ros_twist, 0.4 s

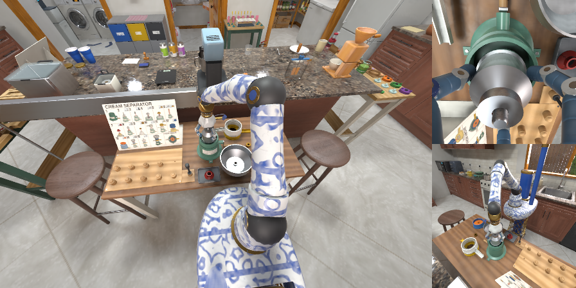R 551 128 161, -1 1 -100, -88 47 1, 71, tips 0 -47 146, 36 20 146, -36 20 147. Base. Head -6 54. Camera 13 143 800, 58 -7 -81, -11 -99 0

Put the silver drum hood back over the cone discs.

twist: {linear: {x: 0.003, y: -0.001, z: 0.129}, angular: {x: 0.00, y: 0.00, z: 0.00}}
gripper: {position: 0.089}
thumb: {thumb_x: 0.000, thumb_y: -0.025, thumb_z: 0.001}
index: {index_x: 0.027, index_y: 0.016, index_z: 0.000}
middle: {middle_x: -0.027, middle_y: 0.016, middle_z: 0.000}
cmd_vel: {linear: {x: 0.000, y: 0.000}, angular: {z: 0.000}}
head: {pan: 0.00, tilt: 0.00}
